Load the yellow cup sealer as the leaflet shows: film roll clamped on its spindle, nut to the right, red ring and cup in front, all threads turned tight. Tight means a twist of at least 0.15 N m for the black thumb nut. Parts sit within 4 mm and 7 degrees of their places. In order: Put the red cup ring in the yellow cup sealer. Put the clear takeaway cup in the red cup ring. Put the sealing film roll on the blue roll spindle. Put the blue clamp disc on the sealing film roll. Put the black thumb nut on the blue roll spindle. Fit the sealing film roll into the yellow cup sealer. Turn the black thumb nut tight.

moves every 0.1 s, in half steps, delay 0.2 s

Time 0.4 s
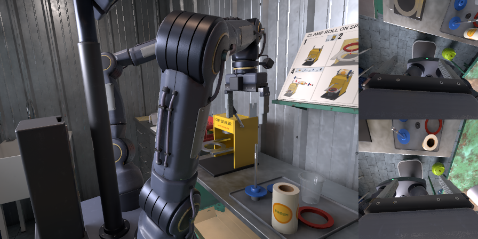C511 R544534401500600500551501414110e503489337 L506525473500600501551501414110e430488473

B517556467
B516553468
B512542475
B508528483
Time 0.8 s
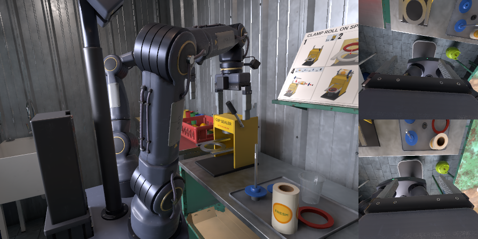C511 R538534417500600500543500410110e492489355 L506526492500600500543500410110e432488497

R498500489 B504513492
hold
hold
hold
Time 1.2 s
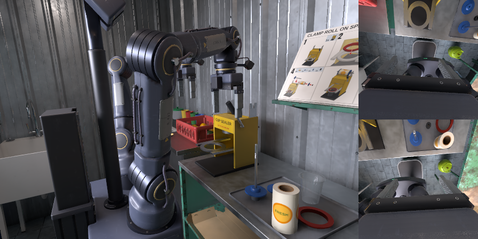C511 R537534421500600500541500409110e488489361 L507526497500600500541500409110e433488505

hold
hold
hold
hold
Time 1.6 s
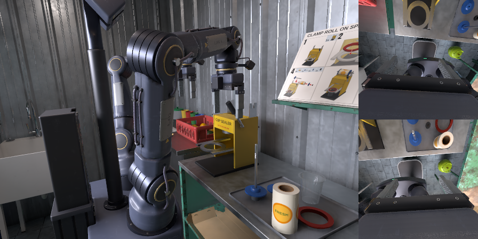C511 R537534421500600500541500409110e488489361 L507526497500600500541500409110e433488505

R513518495500496500500 L497518522
R533538489500492500500 L496538546
R552560485500488500500 L497556571
R561572483500484500500 L496566583
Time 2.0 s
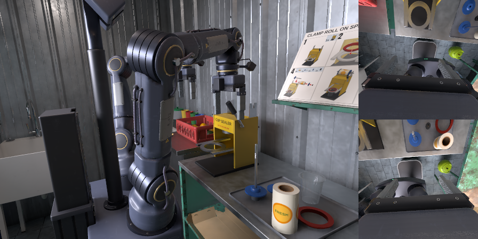C511 R540538420500600500543500410110e489489362 L507529501500600500541500409110e431488506

R568580480500482500500 L496574591
R570578479500482498500 L496572591
R571580477500482498500 L496574593
R568580478500482498500 L494572591
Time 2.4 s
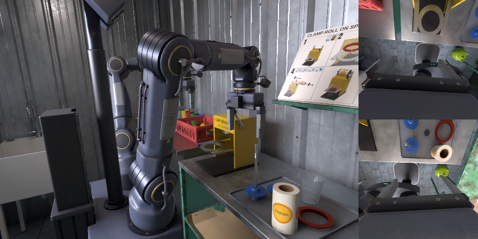C511 R554553416499600500554500416110e495489365 L507544519500600500541500409110e430488507

R570582479500482498500 L494574593500502498500
R570582479500482500500 L496574591
R570580479500482500500 L497572589
R568578478500482498500 L498568585
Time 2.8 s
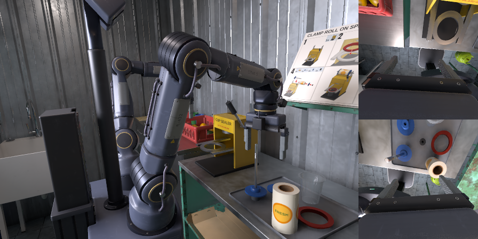C511 R569570412499600500564500423110e506491370 L506559538500600499540499408110e434489508

R568580478500480498500 L496556573
R568580478500480498500 L497542553
R566580478500482498500 L496520526
R565580475500482498500 L496506507
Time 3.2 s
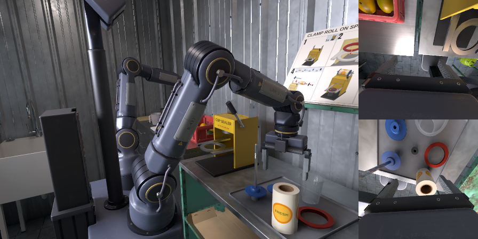C511 R585589408499600500575501434110e520497374 L506572554500600499540499408110e442490512

R565580475500480498500 L498498500
R559576476500482498500 L498498498502500500500
R546562479500486498500
R530546484500488500500
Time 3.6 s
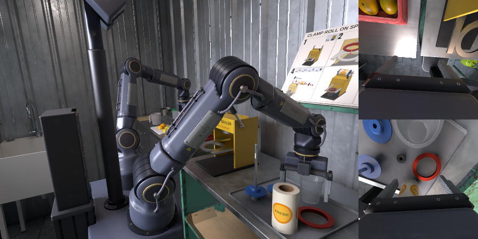C511 R598606403500600500583500444110e534506376 L505572554500600500540500408110e443490512

R516522491
R505508497
hold
hold
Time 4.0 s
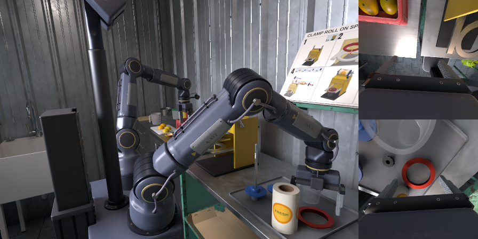C511 R601610402499600500585501448110e539511376 L505572554500600500540500408110e443490512

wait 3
R496496499
hold
R496496499
hold
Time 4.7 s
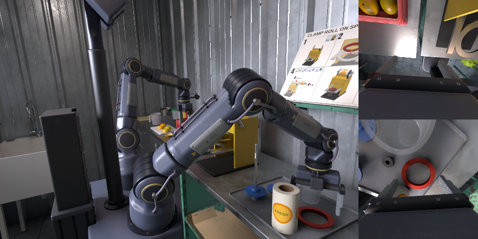C511 R601610402500600500585500447110e538511376 L505572554500600500540500408110e443490512

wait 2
R500518500
R500536500
R500544500 L498498500
R500534500498500498500
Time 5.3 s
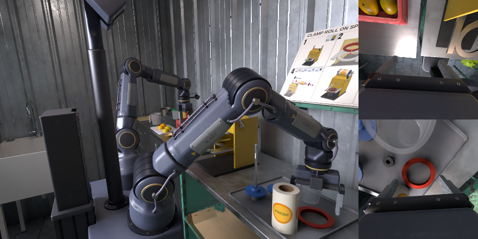C511 R601612402499600500585501448110e540513377 L505572554500600500540500408110e443490512

R498520500
hold
R498500500
R498500500500500500493
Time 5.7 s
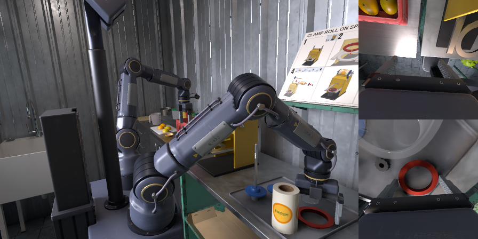C511 R601618402500600499585499447110e541514378 L505572554500600500540500408110e443490512

hold
R498498500500500500493
hold
R498498500502500500493
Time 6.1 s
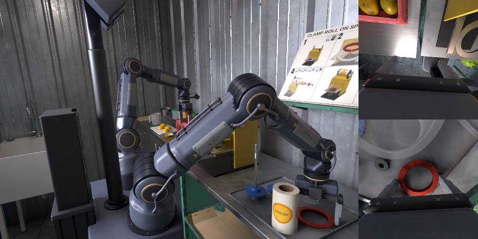C511 R601619402500600499585500447106e542514378 L505572554500600500540500408110e443490512

hold
R500498498500500500493
hold
R498498500
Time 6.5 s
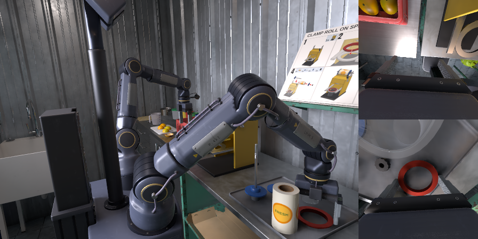C511 R601619402500600500585500447105e542515377 L505572554500600500540500408110e443490512

hold
hold
R500470498
R501438496
R503404497
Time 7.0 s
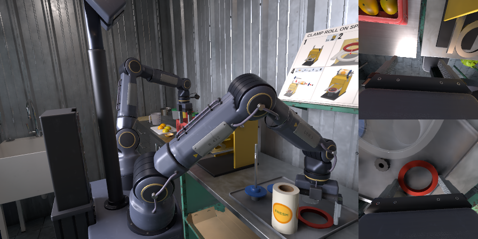C511 R601617402500600500585500447105e541514377 L505572554500600500540500408110e443490512

R503388497
R502380502500498500500
R492384510500494500500
R480384524500494500500
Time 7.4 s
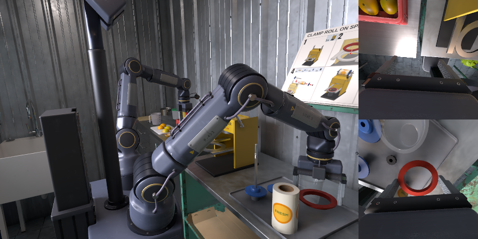C511 R602593402500600500586500448105e534507376 L505572554500600500540500408110e443490512

R467392538500496500500
R457402554500496500500
R447414564
R439428573
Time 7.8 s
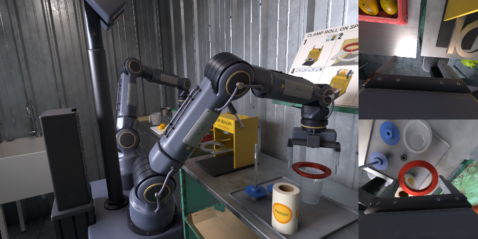C511 R596574409500600500587500451105e526500377 L505572554500600500540500408110e443490512

R433438579500502500500
R430448585500504500500
R430458587500508500500
R425474590500512502500
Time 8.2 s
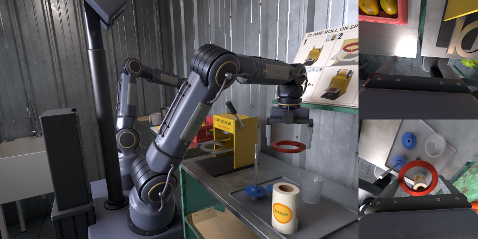C511 R584561424501600500587499450105e519495380 L505572554500600500540500408110e443490512

R425486590502514500500
R423500589502516500500
R423508589502518500500
R421520587500520500500
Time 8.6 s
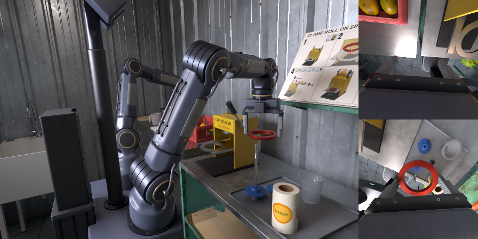C511 R568558443501600500582499442105e515493385 L505572554500600500540500408110e443490512

R422526585500520500500 L498498498
R422532583500520500500
R424536586502520500500
R428540586502520500500
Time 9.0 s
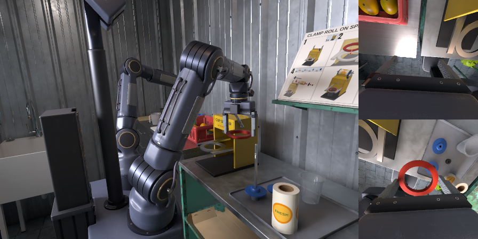C511 R553563460501600499573499431105e514492393 L505572554500600500540500408110e443490512

R432544587502520500500
R445544590502522500500
R456544597502522500500e512528585
R472544600500522500500
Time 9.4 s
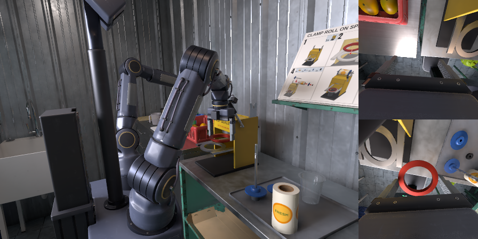C511 R538573481500600499560499420105e514495407 L505572554500600500540500408110e443490512

R485544605500522500500
R499542606502524500500
R509538600502522498500
R515532579502518498500
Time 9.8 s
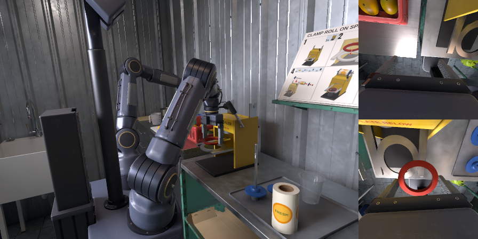C511 R535581501500600499548499412105e516504427 L505572554500600500540500408110e443490512

R516522557502512498500
R510510527
hold
R500498498500500500500
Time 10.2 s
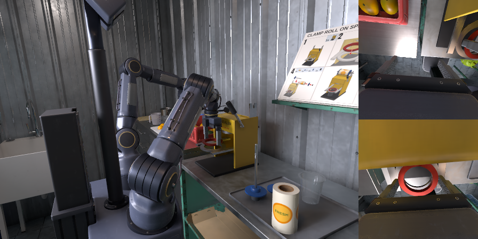C511 R538587514500600500540499408105e516513439 L505572554500600500540500408110e443490512

hold
hold
hold
hold
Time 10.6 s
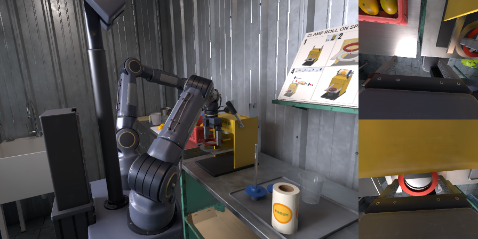C511 R538587514500600499540499408105e516514440 L505572554500600500540500408110e443490512

hold
R499496496
hold
hold
R501498496
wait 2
R498510498
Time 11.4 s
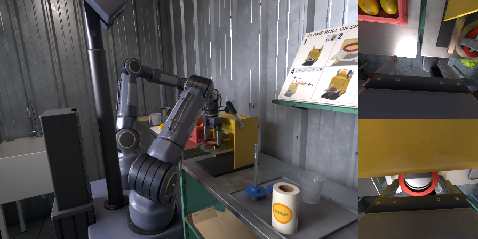C511 R538587513500600499540499408105e516514439 L505572554500600500540500408110e443490512

R498522498
R499528496
R499522496502500500510
R498512498
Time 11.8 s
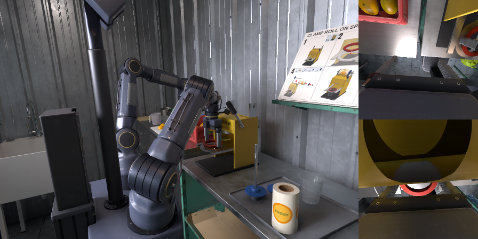C511 R538590513500600499540499408105e517514440 L505572554500600500540500408110e443490512

hold
R498498498
hold
hold
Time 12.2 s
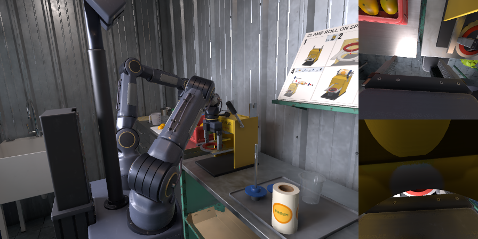C511 R538592513500600500540500408110e517514440 L505572554500600500540500408110e443490512

R499478494500500498493
R497458485
R496446464501500496493
R497450440501500494493
R501454414504500491500
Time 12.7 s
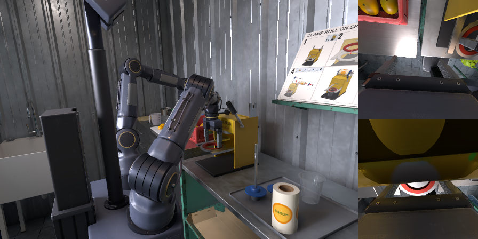C511 R538587512501600500540500408103e516510436 L505572554500600500540500408110e443490512

R507458395504500491500
R521470386504502491500
R537484387504502491500
R554496395504500493500
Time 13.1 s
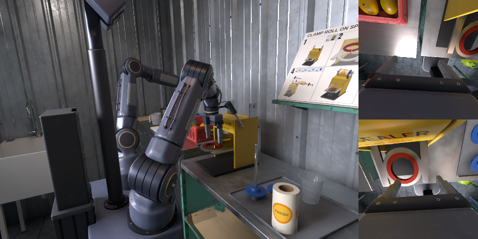C511 R540578491508600503539500408096e513497417 L505572554500600500540500408110e443490512

R567504402501500494500
R577506411501500494500
R586506417501500494500
R591504422501500496500
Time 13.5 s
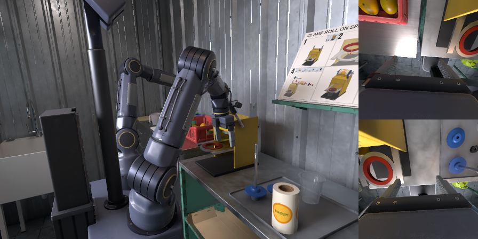C511 R551578473512599505539500408096e514493401 L505572554500600500540500408110e443490512

R591506424501500496500
R592508426501500494500
R594510428502500492500
R594514428503500495500
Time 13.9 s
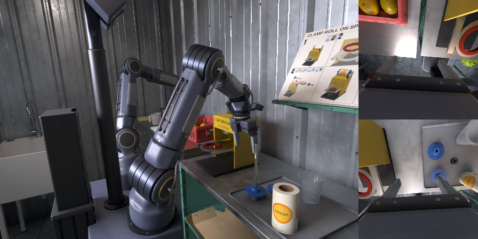C511 R572580456516598507539500408096e518494394 L505572554500600500540500408110e443490512

R596518429503500495500
R595520431502500492500
R595522431502500492500
R595524433504500493500
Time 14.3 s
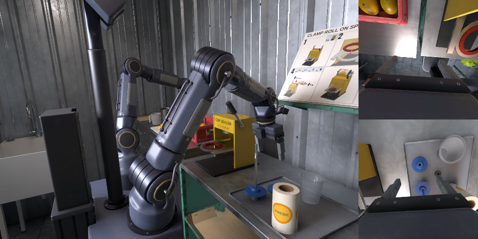C511 R592583442520598509540500408096e524498390 L505572554500600500540500408110e443490512

R589524438504500493500
R572520450501500494500
R553514463501500494500
R527506479
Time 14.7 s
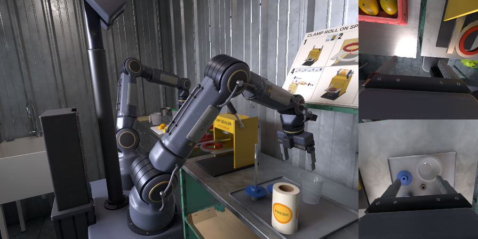C511 R610588430524597510540500408096e532504387 L505572554500600500540500408110e443490512

R508502493
hold
hold
hold
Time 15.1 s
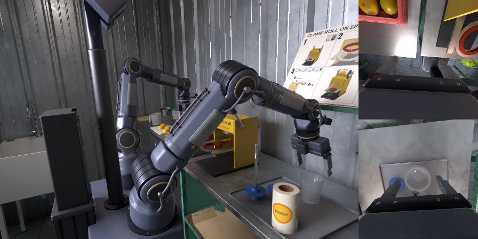C511 R614589427525596511540500408096e534506387 L505572554500600500540500408110e443490512

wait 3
R496498501
hold
R498498500
hold
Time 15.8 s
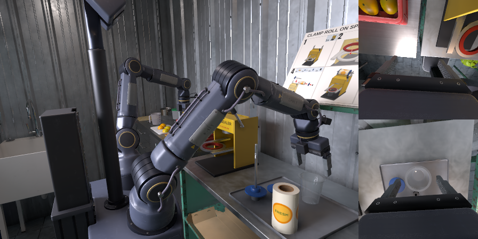C511 R614589428525596511540500408096e534505387 L505572554500600500540500408110e443490512

hold
R498516500e509510496
R498530500
R498538500
R498530500
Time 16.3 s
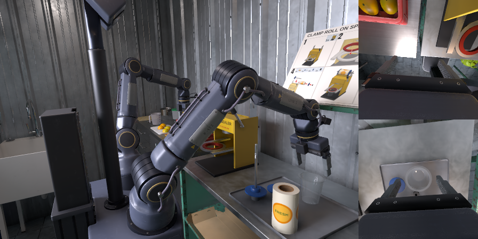C511 R614591428525596511540500408096e535507386 L505572554500600500540500408110e443490512

R496520499
hold
hold
R498496500500500500497
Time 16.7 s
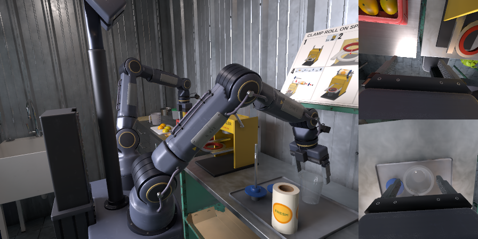C511 R614597428525596511540500408096e536508387 L505572554500600500540500408110e443490512

R498498500500500500496
hold
hold
hold
R498498498500500500497
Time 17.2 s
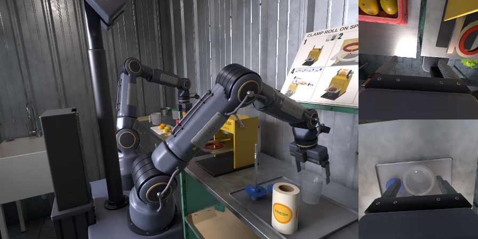C511 R614597428525596511540500408093e536508387 L505572554500600500540500408110e443490512

hold
R500498500500502500497
hold
R498498500500500500497
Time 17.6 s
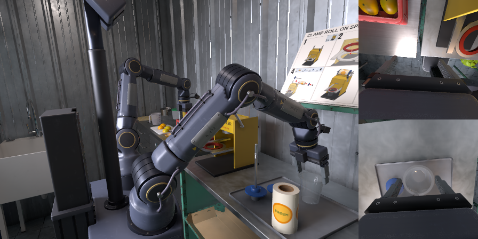C511 R614597428525596511540500408086e536508387 L505572554500600500540500408110e443490512

hold
hold
hold
hold
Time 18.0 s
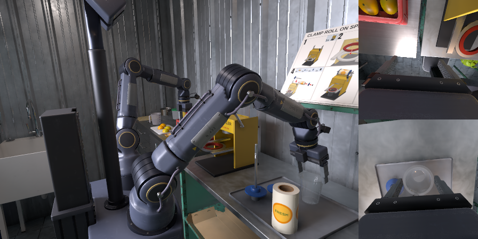C511 R614597428525596511539500408084e536508387 L505572554500600500540500408110e443490512

R496478499
R493456503
R479440514
R461442526500502500500
R442440538498502502500
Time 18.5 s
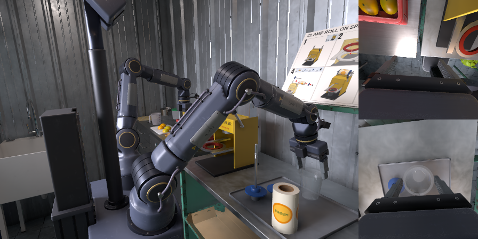C511 R612590429525596511539500408084e534505386 L505572554500600500540500408110e443490512

R430440548498502502500
R420446554498502502500
R416452557
R413462559
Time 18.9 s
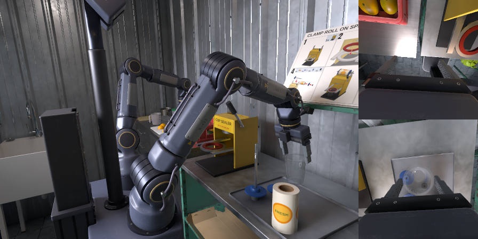C511 R599578438525596509538499407084e524498388 L505572554500600500540500408110e443490512

R409468562
R409476560
R409478560
R407478559
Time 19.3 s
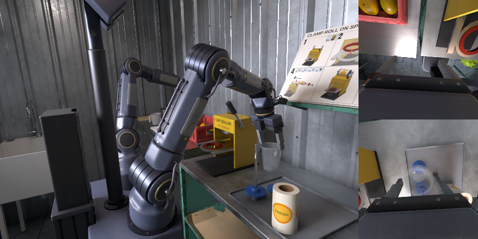C511 R579571452525596509537499407084e516493389 L505572554500600500540500408110e443490512

R405478561
R406478563
R410478564
R415478569
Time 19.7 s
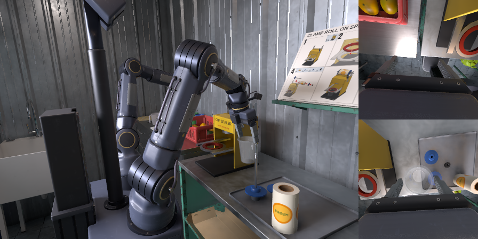C511 R562567463525596509537499407084e510490392 L505572554500600500540500408110e443490512

R420480575
R429484583502498500500
R439488593
R456494599
